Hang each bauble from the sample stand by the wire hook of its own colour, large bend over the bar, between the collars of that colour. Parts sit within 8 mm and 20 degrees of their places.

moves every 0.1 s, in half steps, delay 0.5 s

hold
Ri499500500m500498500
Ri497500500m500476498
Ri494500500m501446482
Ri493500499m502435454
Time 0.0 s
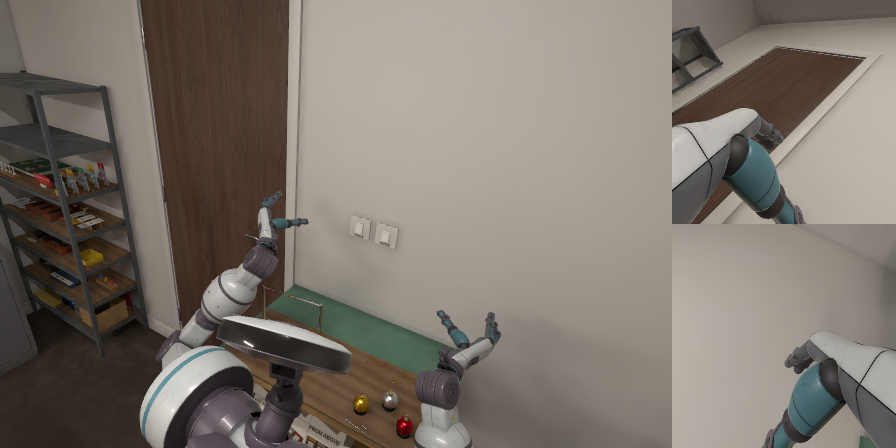C526 R614673470504483599600500496119t521486652i530630654m506630655e593779358 L476634560566487574572540443119t521513652i530370654m506370654e391745494

Rm502454449
Rm502481465
hold
Rm500499493
Rm500500495
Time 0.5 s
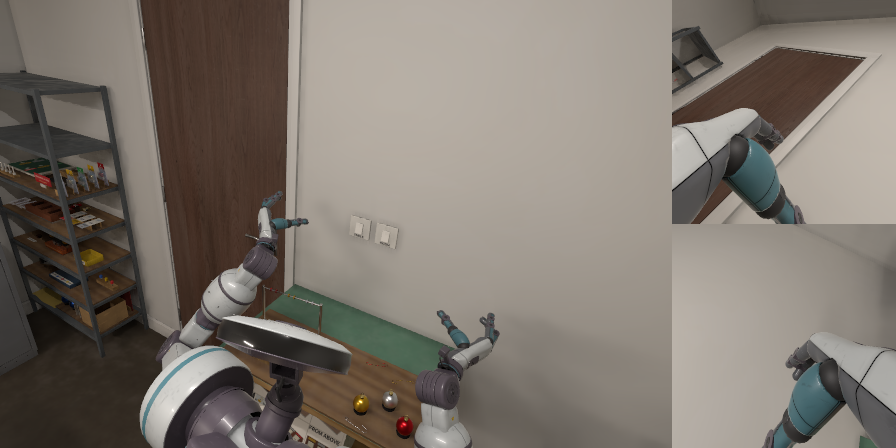C526 R614673470504483598600500496101t521486652i525629653m506586643e593779358 L476634560566487574572540443119t521513652i530370654m506370654e391745494

R500496500m500500496e486506512 L500496500e517510500
R500486500e453512534 L499486498e555528499
R500474500e430510550 L497476499e583532497
R497464499e423496554 L497464499e592520494
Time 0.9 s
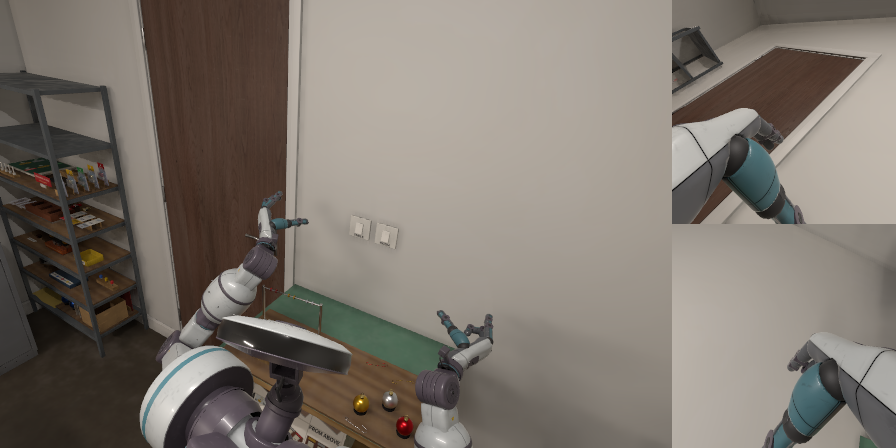C526 R614673470504483598600500496083t521486652i522626654m508554598e593779358 L476634560566487574572540443119t521513652i530370654m506370654e391745494

R497454499e426482555 L497454499e590504495
R507496496e524490489 L506498498501500502500 B500500500
hold
L503496498
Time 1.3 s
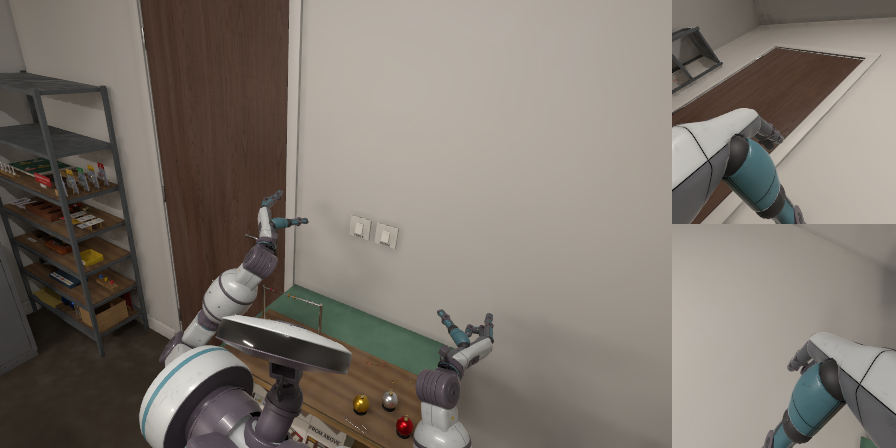C526 R614670470503483598600500496083t521486652i522626654m508554593e586780364 L476632559566487574571541443119t521513652i530370654m506370654e400749494

R498500501
L495502503
Rt500502501i500497501 L497492499
Rt500506501i500493500 L499470491
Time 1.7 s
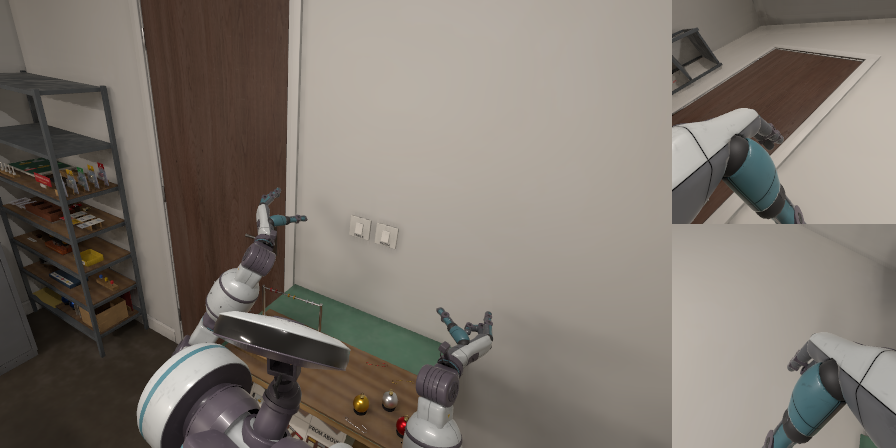C526 R614669470504483599600499496083t521486652i522625654m508554593e584780365 L475631560566487574571541443119t521514652i530370654m506370654e400748494

Rt500509501i500491500 L498446482
Rt500511501i500491499 L493424476e510434544
Rt500511501i500491500 L492410474e510418551
Ri500490500 L491402472e513410552
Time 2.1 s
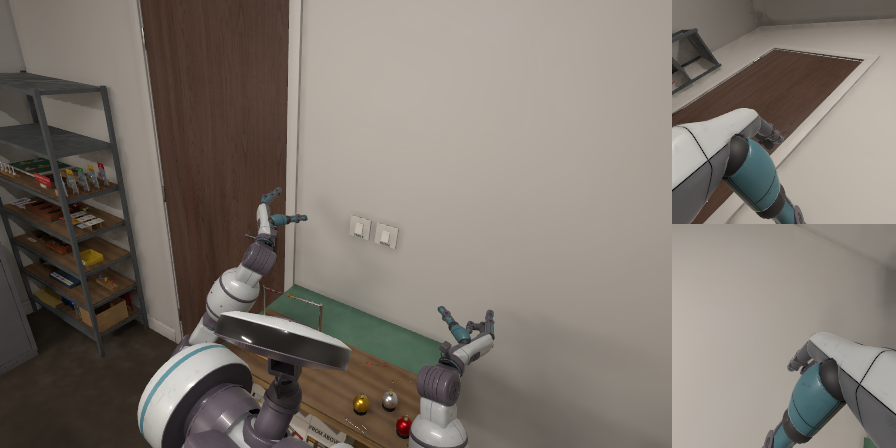C526 R614669470503483598600500496083t521486652i522625654m508554593e584780365 L475631560566487574571541443119t521514652i530370654m506370654e400749493

Rt500504499i500490496 L492402470e518408548
Rt500506499i501490489 L492402470e522406543
Rt500509499i502491485 L490412463500500500500e525414537
Rt500508498i502491486 L486436447e517430525
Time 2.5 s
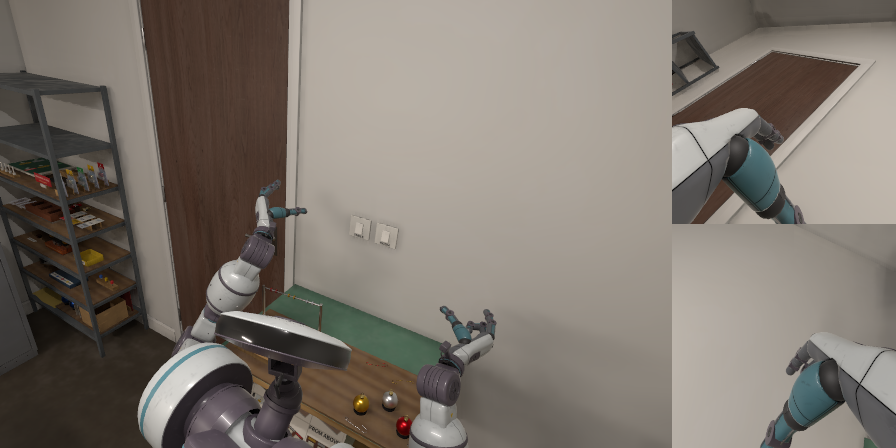C526 R614669470504483598600500496065t522498655i522613654m508554593e584780365 L474618556566487574572541444119t521514652i530370654m506370654e403736502

Rt501509492i502491492 L484464436e507454514
Rt502510484i502491496 L486486440500500500500e500472507
Rt502510482i501498499 L490496456e498484504
Rt501509488i500497500 L495500479e496492501
